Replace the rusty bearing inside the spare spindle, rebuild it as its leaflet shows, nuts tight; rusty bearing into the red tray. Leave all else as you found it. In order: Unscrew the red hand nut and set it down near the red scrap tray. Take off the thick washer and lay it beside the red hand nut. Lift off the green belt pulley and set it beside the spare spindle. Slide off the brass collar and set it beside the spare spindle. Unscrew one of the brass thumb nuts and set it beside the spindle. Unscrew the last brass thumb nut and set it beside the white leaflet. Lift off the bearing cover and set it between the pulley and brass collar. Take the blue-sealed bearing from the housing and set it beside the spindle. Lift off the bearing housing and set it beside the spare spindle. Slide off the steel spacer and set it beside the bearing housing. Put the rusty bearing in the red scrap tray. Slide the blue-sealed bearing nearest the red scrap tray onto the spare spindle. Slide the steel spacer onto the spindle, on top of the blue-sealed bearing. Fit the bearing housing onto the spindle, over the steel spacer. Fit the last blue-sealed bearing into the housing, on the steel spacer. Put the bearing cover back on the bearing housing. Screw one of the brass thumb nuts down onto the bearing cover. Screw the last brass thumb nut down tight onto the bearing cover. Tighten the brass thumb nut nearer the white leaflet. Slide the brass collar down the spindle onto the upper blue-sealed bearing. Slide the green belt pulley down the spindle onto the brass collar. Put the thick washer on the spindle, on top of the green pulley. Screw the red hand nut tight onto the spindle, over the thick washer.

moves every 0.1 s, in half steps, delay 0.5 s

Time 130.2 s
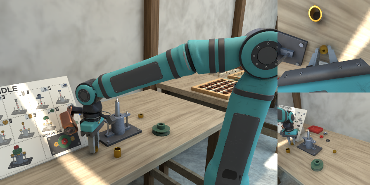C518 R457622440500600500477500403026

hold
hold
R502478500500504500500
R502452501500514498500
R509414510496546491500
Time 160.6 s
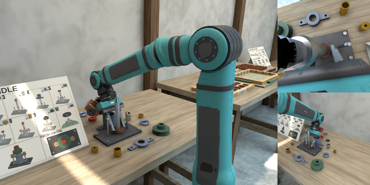C518 R477617474533586463425500434046

R502448498
R502414500
R500392500
R500380500
R500374498
R502372498
R502372498
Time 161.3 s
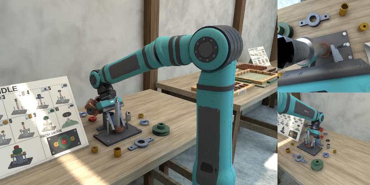C518 R477614474533586463425500434046

R502372498
R498378500500502502500
R487404505507504507500
R466434512515510512500
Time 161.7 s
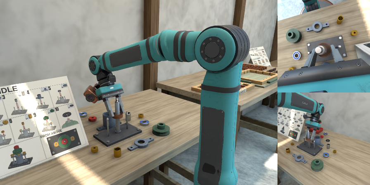C518 R477598474533587463425500434046

R430470529513526509500
R392498545507542505500
R362520559498564500500
R344536566492580497500
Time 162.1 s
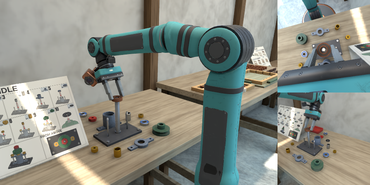C518 R477579474533587463425500434046

R338546567490594498500
R337554568490604499500
R338560567490610501500
R340564568492614501500
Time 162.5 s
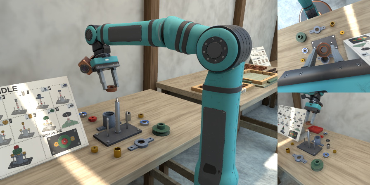C518 R468571478525590465419500442046

R344570568495612503500
R350574565497606503500
R364578559499594502500
R378580552499580502500
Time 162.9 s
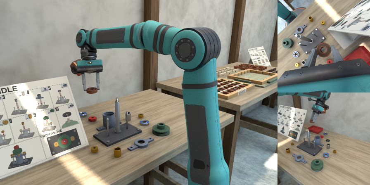C518 R445577488509588454402500482046

R400580543501564503500
R419578535501550503500
R444572522501536502500
R465564513502524502500
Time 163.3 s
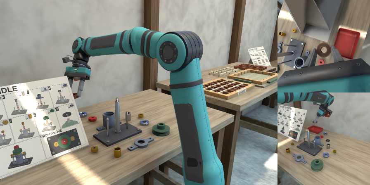C518 R421587498482587454407501538046

R483544508502514500500
hold
hold
hold
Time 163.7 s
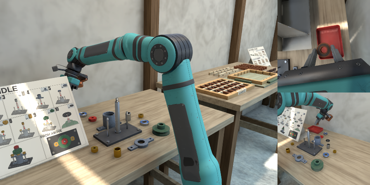C518 R404599505466587463428501569046

hold
hold
hold
hold
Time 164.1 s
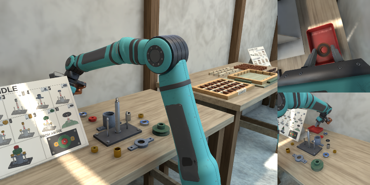C518 R399607507462587468435500576046

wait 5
R499520492
R495542486
R493562483
R493568485500502502500
R497560490
R499548494
R500530496500500500500
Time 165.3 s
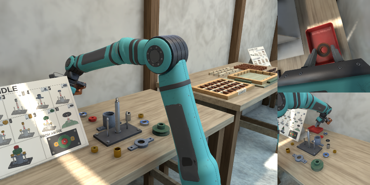C518 R399607507462587468436500576046

R502516498
R502506498
hold
hold
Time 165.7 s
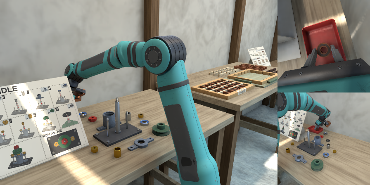C518 R398617505462587468436500577046

R502502498500500500510
R502502498500500500509
hold
hold
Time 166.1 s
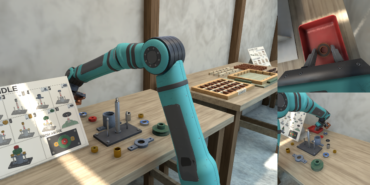C518 R398621505461586468436500577046

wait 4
R502474500
R502452500
R510434507
R523432516
R551440538
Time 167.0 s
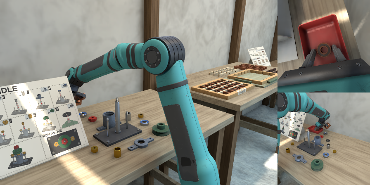C518 R398621505462587468436500577055

R580450560500498500500
R598466578
R606480582
R600498576
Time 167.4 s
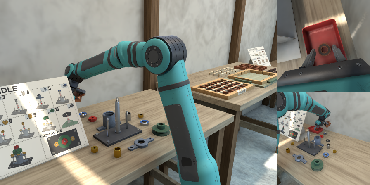C518 R398615505461587468436500577055

R589512565
R570524552
R551530538
R530526522
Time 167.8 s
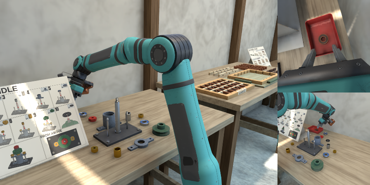C518 R409607514462586468435500576055

hold
hold
hold
R502500498
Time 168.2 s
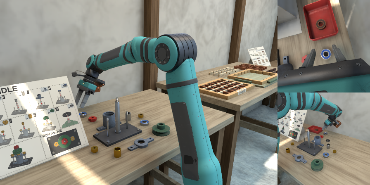C518 R422609524461586467435500576055

R502500498500498500500
hold
hold
hold
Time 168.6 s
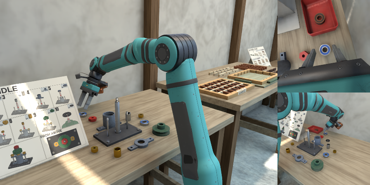C518 R425612526462587467435500576055

R500514498
R500528498
R500542498
R500548500
R500544500
R502540498
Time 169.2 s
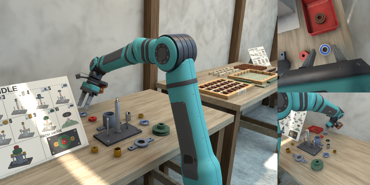C518 R425612526462586467435500576055

R502526498
hold
hold
R500502498500500500460
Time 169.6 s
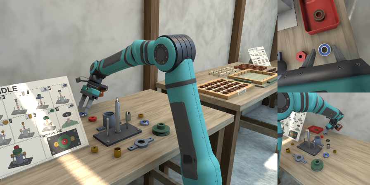C518 R424617526462586467434500576055

R500500498500500500460
R500500498500500500460
R500500500500500500490
R502500500500500500490
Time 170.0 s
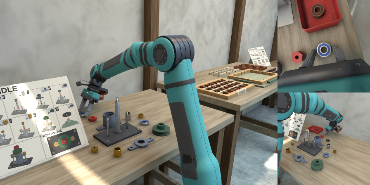C518 R425622526462586467435500576055

R502500500500500500490
R502500498
hold
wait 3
R502474496500496500500
